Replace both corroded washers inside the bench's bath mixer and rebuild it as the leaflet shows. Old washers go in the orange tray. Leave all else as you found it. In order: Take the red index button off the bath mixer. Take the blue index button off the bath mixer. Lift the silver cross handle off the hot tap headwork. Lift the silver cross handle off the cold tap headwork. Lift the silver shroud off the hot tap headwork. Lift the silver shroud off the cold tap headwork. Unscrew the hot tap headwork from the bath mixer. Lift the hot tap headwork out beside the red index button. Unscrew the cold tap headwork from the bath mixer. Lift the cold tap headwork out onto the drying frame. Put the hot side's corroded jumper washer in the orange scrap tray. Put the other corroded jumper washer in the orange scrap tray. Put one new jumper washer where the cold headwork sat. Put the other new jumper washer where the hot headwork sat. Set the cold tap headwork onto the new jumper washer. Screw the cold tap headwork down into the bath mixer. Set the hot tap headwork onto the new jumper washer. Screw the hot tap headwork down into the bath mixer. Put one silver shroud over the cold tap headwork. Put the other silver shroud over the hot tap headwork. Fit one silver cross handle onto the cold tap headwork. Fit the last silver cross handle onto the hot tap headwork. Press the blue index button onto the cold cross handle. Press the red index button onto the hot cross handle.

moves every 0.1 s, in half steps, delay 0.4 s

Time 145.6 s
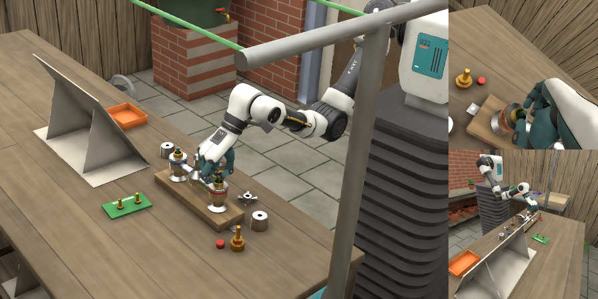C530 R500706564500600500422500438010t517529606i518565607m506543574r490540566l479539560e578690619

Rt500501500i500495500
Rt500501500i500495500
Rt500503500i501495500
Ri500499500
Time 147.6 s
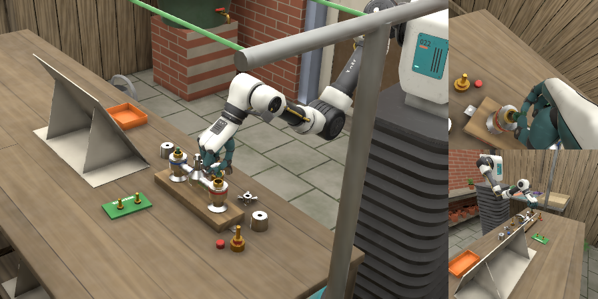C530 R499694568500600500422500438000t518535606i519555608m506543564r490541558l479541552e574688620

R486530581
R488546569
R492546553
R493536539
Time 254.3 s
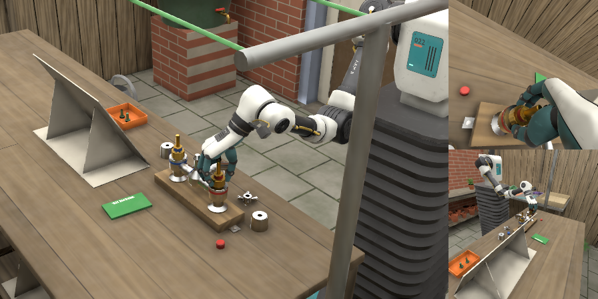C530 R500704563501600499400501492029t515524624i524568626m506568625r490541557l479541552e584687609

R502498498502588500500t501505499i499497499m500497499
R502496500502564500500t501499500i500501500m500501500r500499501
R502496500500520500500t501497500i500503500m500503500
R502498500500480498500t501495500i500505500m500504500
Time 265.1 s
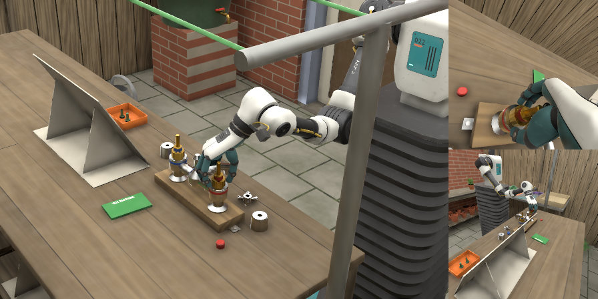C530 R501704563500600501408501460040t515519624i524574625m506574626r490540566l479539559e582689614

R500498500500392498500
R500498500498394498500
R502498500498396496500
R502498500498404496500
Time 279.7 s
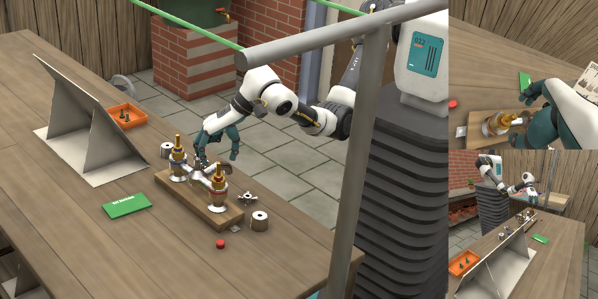C530 R498685567500600500401500489057t515511624i524583626m506583625r490540566l479540559e575682608

R435510593500478500500
R442522596500478500500
R454538595498480500500
R465550594498480500500
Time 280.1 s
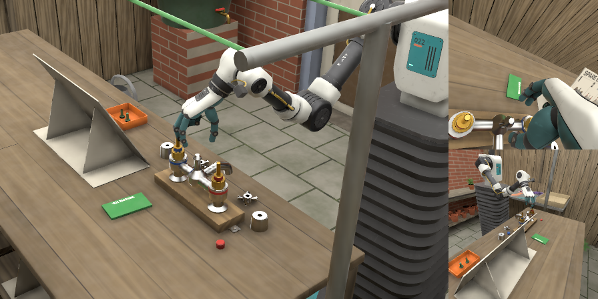C530 R483684584500600500404500473057t515511624i524583626m506583625r490540566l479540559e560681627

R473558593500482502500
R477562592500482502500
R479566592498482500500
R479566592498484500500
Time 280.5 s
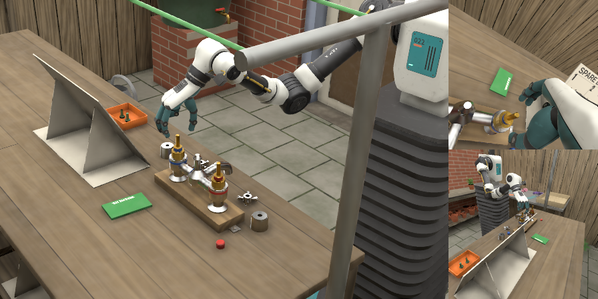C530 R470692607501600500410501457057t515511624i524583626m506583625r490540566l479540559e553680653

R479560588500484500500
R480558582500486502500
R484544565500488502500
R491532545500492500500
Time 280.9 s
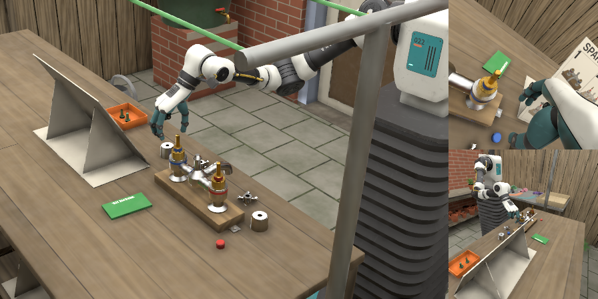C530 R465705626501600500416501445057t515511624i524583626m506583625r490540566l479540559e554675676

R495514522500496500500
hold
hold
hold
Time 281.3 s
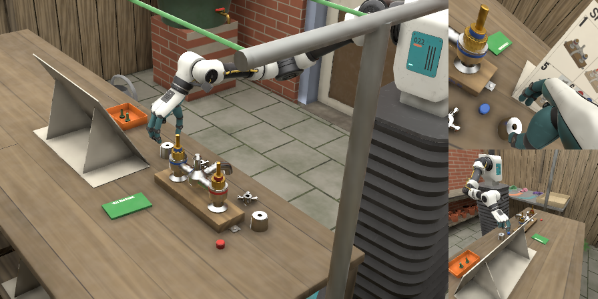C530 R461715640500600500421500438057t515511624i524583626m506583625r490540566l479540559e554671685

hold
hold
R502500496
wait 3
R502512500
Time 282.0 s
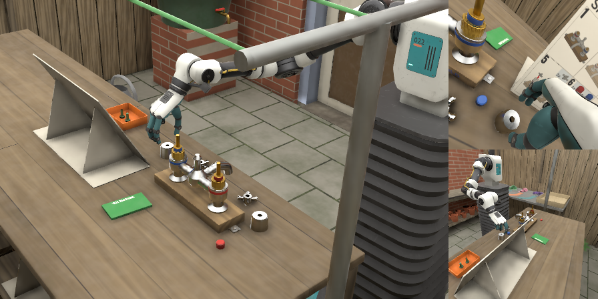C530 R461716641500600500422500438057t515511624i524583626m506583625r490540566l479540559e554671685

R502528500
R504544500
R502548500
R502540500
R502528498t500507500i500494500m500494500
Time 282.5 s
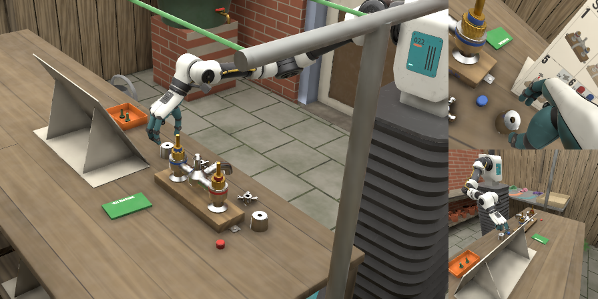C530 R461719641500600500422500438057t515511624i524583626m506583625r490540566l479540559e555672684

R502516498t500513500i500488500m500488500
Ri500488500m500488500
Rt501502500i499498500m500499500
Rt501508499i499498499m500499499r500500499l500500499
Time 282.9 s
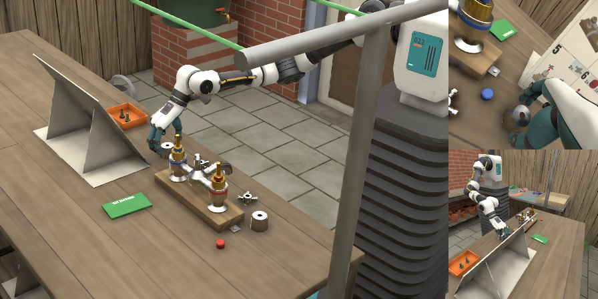C530 R461727641500600500422500438055t515512624i524582626m506582625r490540566l479540559e556675680

Rt502517496i499495498m500495497r500500497l500500497
Rt501521495i499491498m500491497
R502494500t501519495r500500497
R502476498t501520495i499487497m499488497r500500497l501501498
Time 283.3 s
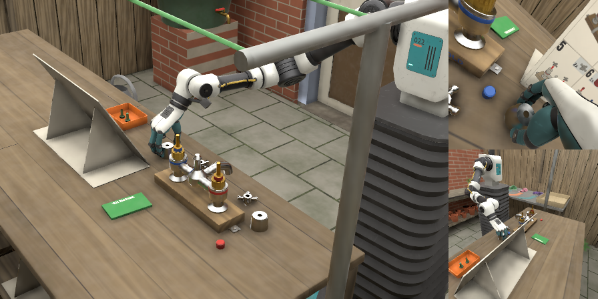C530 R461728641500600500422500438042t515518625i524575626m506575626r490540566l479540559e556676680

R502454496l501501498
R505432491i499488498r500500497l500501498
R506420481r500500497l500500498
R510418465
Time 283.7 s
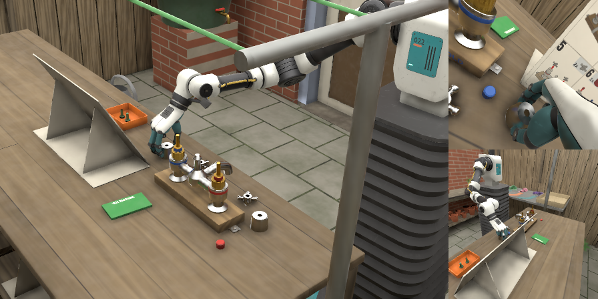C530 R461727641500600500422500438039t515521624i524575625m506575625r490540562l479540556e556675681

R514420447t501514498i499492499m500493499r500501497l500500498
R520424434l500501498
R521424422t500514497
R522424416r499501499l500501499
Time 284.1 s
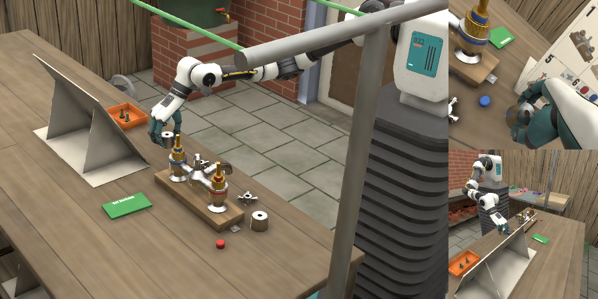C530 R462714638500600500422500438039t515520624i524574625m506574625r490540559l479541554e554671684

R522424416t501518496m500492497
R524426418t502520496i499491498m500490497r499502499
R524428418t501515497i499493499m500492498
R524436420
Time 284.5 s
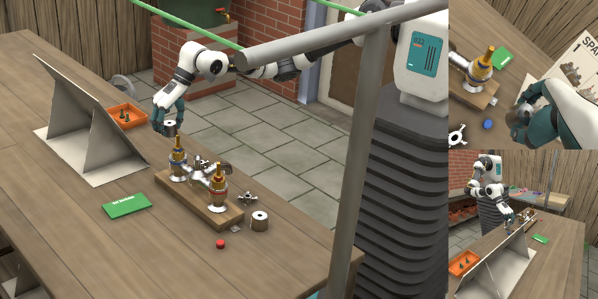C530 R466698624500600500422500438039t514520624i524574625m506574625r491541557l478542551e551673674

R521452426
R514490451
R509522477
R504524496
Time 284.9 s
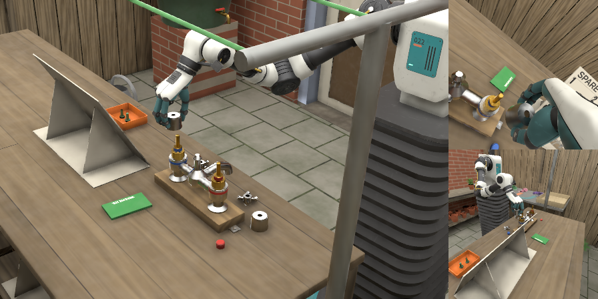C530 R471682605500600500422500438039t514520624i524574625m506574625r490543556l478542551e548674655

R502508498
hold
hold
R504522500
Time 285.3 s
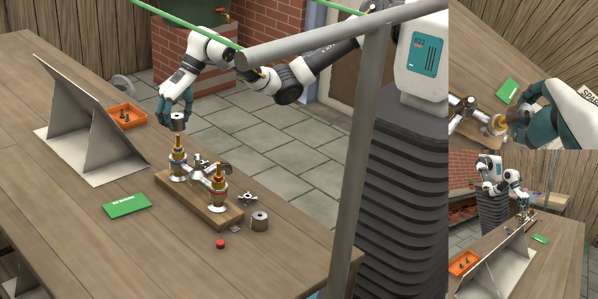C530 R473683598500600500422501438039t514520624i524574626m506575625r490543556l478542551e550676648

R504544500
R504552498
R504542498
R504532498
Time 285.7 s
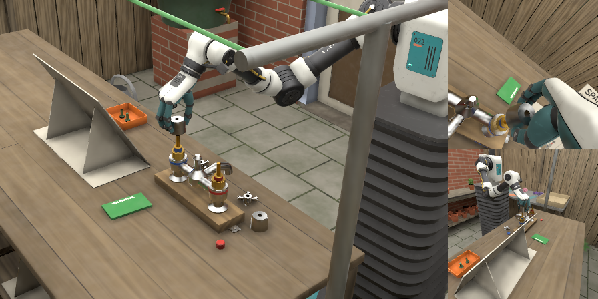C530 R473684598500600500422500438039t514520624i524574626m506575625r490543556l478542551e550676648

R502520500
R502508500
hold
R502498498
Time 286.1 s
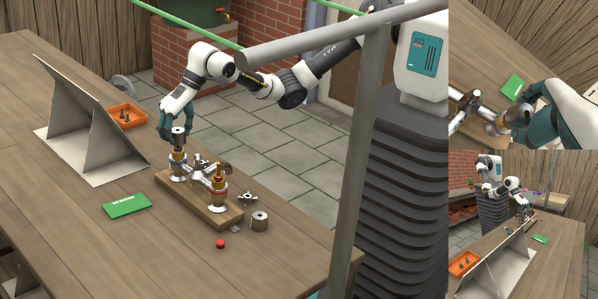C530 R473693598500600500422500438039t514520624i524574626m506575625r490543556l478542551e554680649

hold
R502500498
R502514498
R502530500
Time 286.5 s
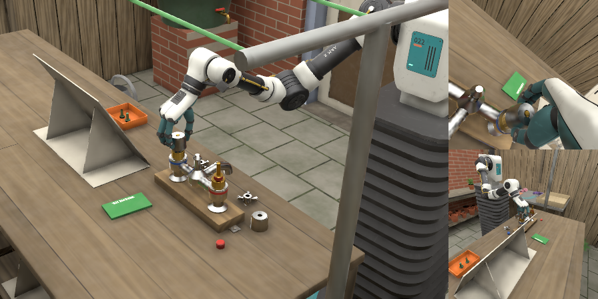C530 R473695598500600500422500438039t514520624i524574626m506575625r490543556l478542551e554680650

R504536500
R504532500t502511498i499494499m500494498
R502518498t501504500i500498500m500498500
R502504498t500499500i500501500m500501500
Rt500497500i500503500m500503500
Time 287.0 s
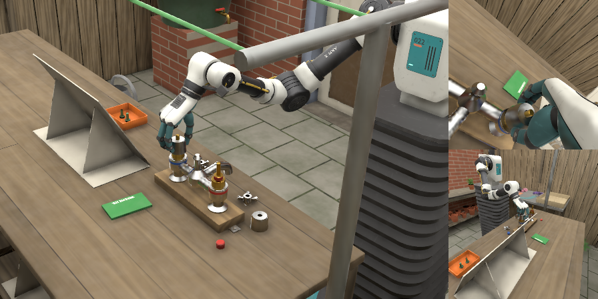C530 R473700598500600500422500438039t514520624i524574626m506575625r490543556l478542551e555682650

Rt500495500i500505500m500505500
Rt500491500i500509500m500509500r500498504l501498503
R502498500t501494500i500506500m500506500r500499504l500499503
Rm500503500r500498507l501498505
Rl500499503
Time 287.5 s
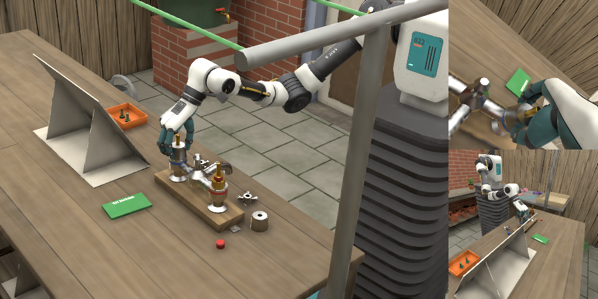C530 R473703598500600500422500438044t514517624i524576626m506577625r490543556l478542551e556683650

R502498500r500500504
R502498502r500500502l500500502
Rr500500502
R502498500
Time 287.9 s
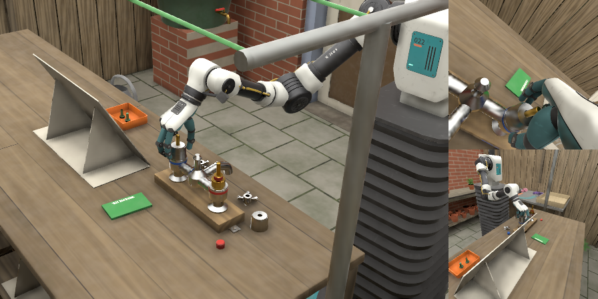C530 R473703598500600500422500438057t515511624i524583626m506583625r490541561l478540555e556683650

Rr500500502l500500502
hold
R502484498
R502462498l501500501
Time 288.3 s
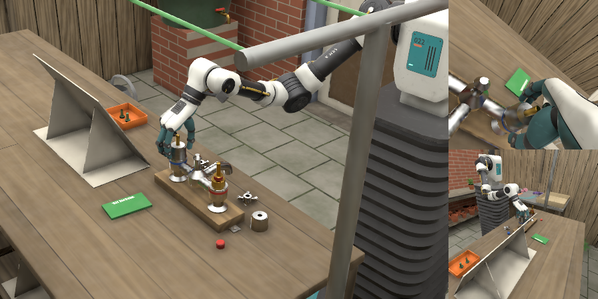C530 R473703599500600500422500438058t515510624i524583626m506583625r490541565l478540558e556683651

R502438500
R502422500
R513424495500496500500
R530438487500490500500
R555458476500484500500
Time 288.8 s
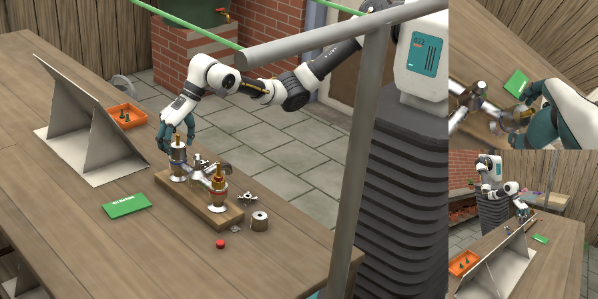C530 R473696599500600500422500438058t515510624i524583626m506583625r490541566l479539560e554681650

R580480467500476500500
R597496461500470500500
R602502458500468500500
R600506455500468498500
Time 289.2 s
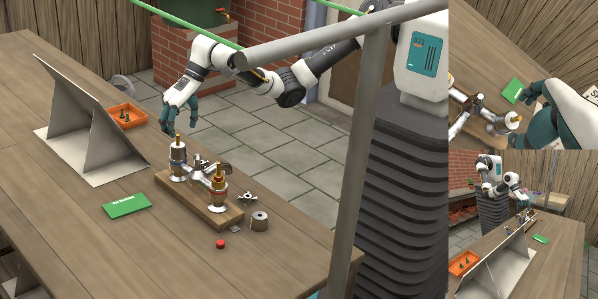C530 R478683596500600500426500433058t515510624i524583626m506583625r490541566l479540560e552678649

R596514451500468498500
R587528444500468498500
R576542439500470498500
R562556435500472500500
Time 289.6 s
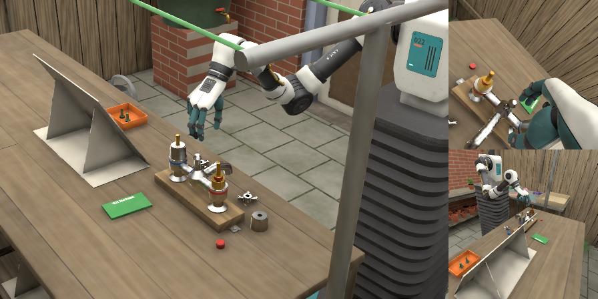C530 R498683588499600500442500419058t515510624i524583626m506583625r490541566l479540560e559685647

R550566431500472500500
R544570431500474500500
R542570431500474500500
R540570432500474500500
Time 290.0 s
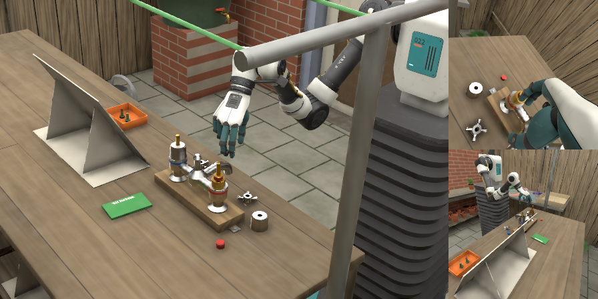C530 R514691576500600500461500408058t515510624i524583626m506583625r490541566l479540560e571692635

R538566438500476500500
R532554447500482500500
R525538461500486500500
R515522478500492502500
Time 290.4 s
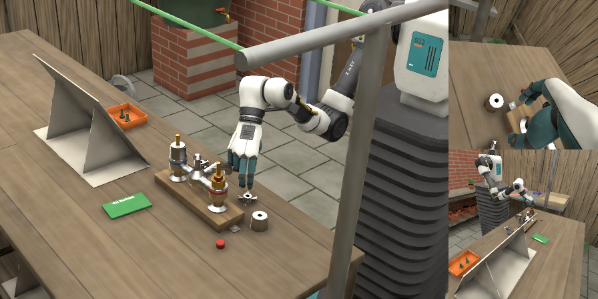C530 R523706562500600500479500402058t515510624i524583626m506583625r490541566l479540560e583695624

R507510491
hold
R502498500498500500500
hold
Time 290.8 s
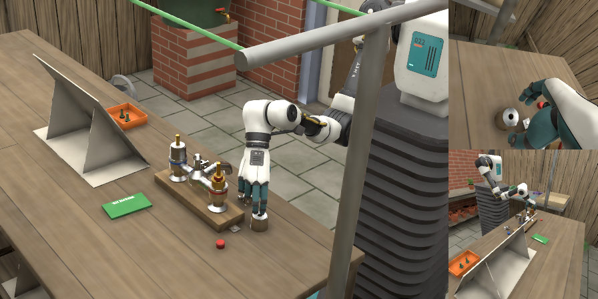C530 R528715553500600501490501401058t515510624i524583626m506583625r490541566l479540560e588695619

hold
R500514500
R500530500
R502544500
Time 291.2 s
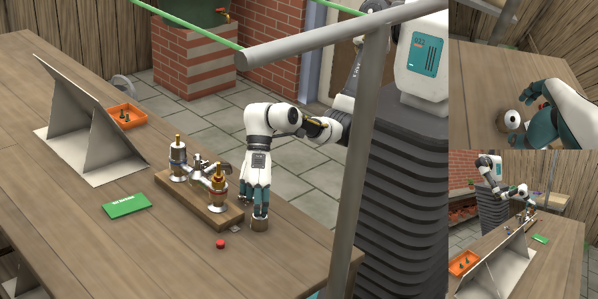C530 R528716553500600500490500400058t515510624i524583626m506583625r490541566l479540560e589695619

R502548500
R502542500
R502530500t500506500i500494500m500494500
R502516498t500512500i500488500m500488500
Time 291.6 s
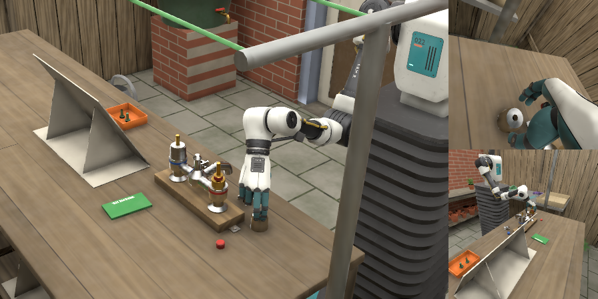C530 R528721553500600500490500400058t515510624i524583626m506583625r490541566l479540560e589696620

R502508498t500512500i500488500m500488500
Rt500501500i500499500m500499500
Rt500505499i499498499m500499499r500500499l500500499
Rt501514497i499494498m500495498r500500497l500500497
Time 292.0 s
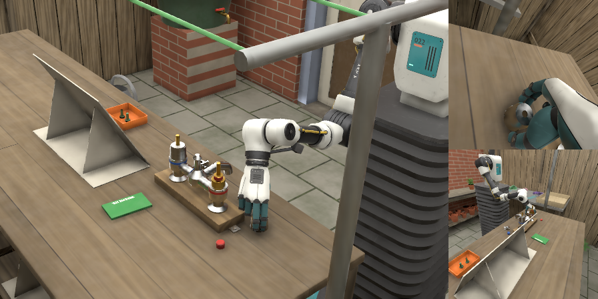C530 R528728553500600500490500400047t515515624i524577626m506578625r490541566l479540560e590697622

Rt502521495i499490498m500491497
R502494500m500491497r500500497
R500476500t501520496i499488498m500488497r500500497l501501498
R498452500l501501498
R492430503500508500500r500500497l501501498
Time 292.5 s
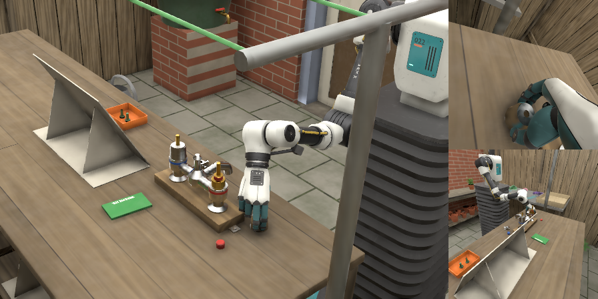C530 R528728553500600500490500401039t515520624i524574625m506575625r490541564l479540557e590697622

R483416508500516500500t502521495m499490497r500500497l500500498
R475402509500524500500
R471396511500526500500t502522495r500501497l500500498
R468394512502528500500
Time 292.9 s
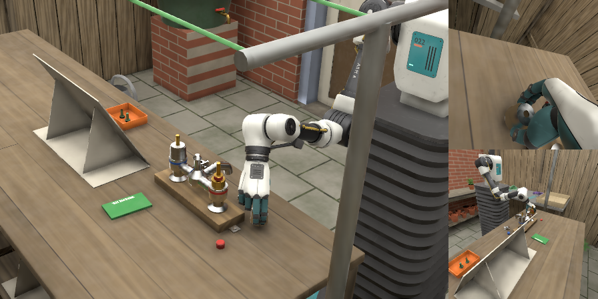C530 R527720553500600500488500401039t515519624i524573625m507573625r490541561l479541555e589696620

R466392512502528500500r500501498l500501498
R466398512500530500500
R464406514500532500500r500501498
R462432516500534500500
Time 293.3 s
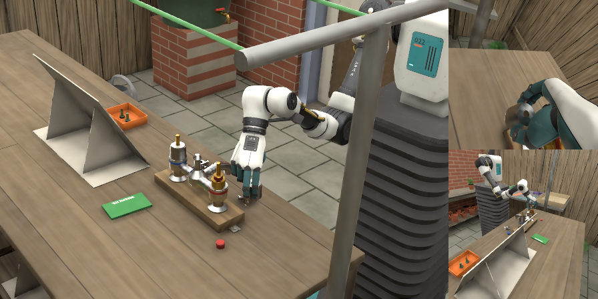C530 R521699556500600500470500405039t515519624i524573625m506573625r490541558l479541553e583691616

R460460515500536500500
R458482517502538500500
R460492517502538500500
R464498514500536500500
